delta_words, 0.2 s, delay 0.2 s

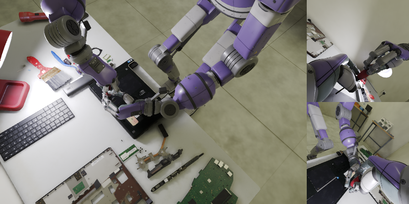R -105 633 375, -1 100 -3, 87 -1 -49, 12, tips 14 34 123, 22 60 124, 6 63 124, -10 43 55. L -110 681 371, -80 2 60, 60 5 80, 10, tips 15 -30 124, 21 -55 126, 4 -54 125, -10 -35 99. Base. Camera 788, 7 89 45, 100 -8 0

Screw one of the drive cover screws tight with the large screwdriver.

R right 4 down 6 away 1 tipnear 1 cw 44 tipright 2 close 12t505535481i498483493m499480491r500500500 L right 0 tipaway 0t500501500i500500500m500500500r500500500 B500500500
